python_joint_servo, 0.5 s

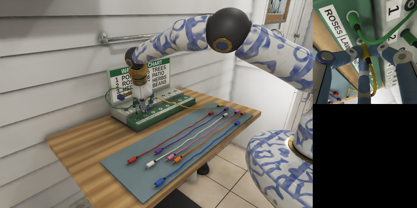R joints -56 59 -45 70 20 57 54, 612 247 75, 25 -26 -93, 78 -51 35, 9, tips 0 -12 146, 13 7 147, -10 4 146. Torso joints 516. Base. Camera -53 631 446, 76 -50 -42, -56 -83 -1
arm.servo_j([-0.981, 1.024, -0.793, 1.221, 0.357, 0.993, 0.937])
arm.gripper.move(0.009)
arm.move_thumb(0.000, -0.012, 0.146)
arm.move_index(0.013, 0.007, 0.147)
arm.move_middle(-0.010, 0.004, 0.146)
torso.move(0.516)
base.move(0.000, 0.000, 0.000)

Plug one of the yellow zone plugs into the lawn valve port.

arm.servo_j([-0.977, 1.038, -0.785, 1.223, 0.361, 0.976, 0.938])
arm.gripper.move(0.000)
arm.move_thumb(0.000, -0.002, 0.141)
arm.move_index(-0.002, -0.001, 0.138)
arm.move_middle(0.005, -0.002, 0.138)
